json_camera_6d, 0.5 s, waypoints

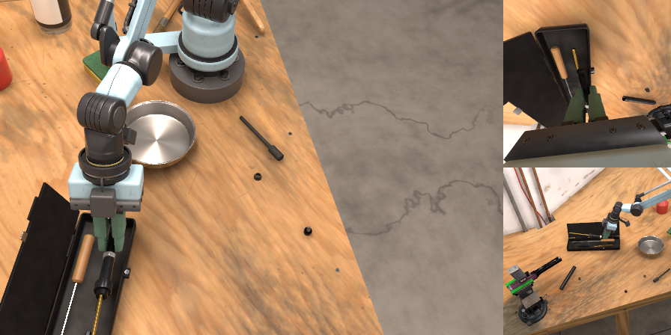R -210 108 813, -9 83 55, 99 4 10, 12. Camera 867, 10 -55 -83
{"arm": {"position": [-0.210, 0.108, 0.813], "rotation": [-0.061, -0.554, 0.830, 0.994, 0.039, 0.099], "gripper": 0.012}}

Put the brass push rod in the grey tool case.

{"arm": {"position": [-0.235, 0.116, 0.845], "rotation": [0.088, -0.707, 0.701, 0.990, 0.142, 0.019], "gripper": 0.000}}
